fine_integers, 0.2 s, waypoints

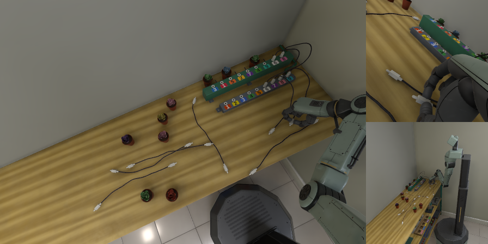R 434 -320 31, -3 14 -99, 94 35 2, 0, tips 23 41 129, 29 66 131, 8 54 76, -14 52 68. Base. Camera 347 191 840, 38 -8 -92, -45 -88 -11
43422,-32038,3110,-17291,-24965,-1516,0,2288,4144,12891,2861,6593,13136,800,5365,7592,-1372,5160,6787,0,0,0

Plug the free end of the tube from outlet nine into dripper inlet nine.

45580,-32171,6907,-17606,-26069,-522,0,2438,5695,12090,2746,5094,12135,796,5369,7671,-1370,5164,6778,-17,0,0
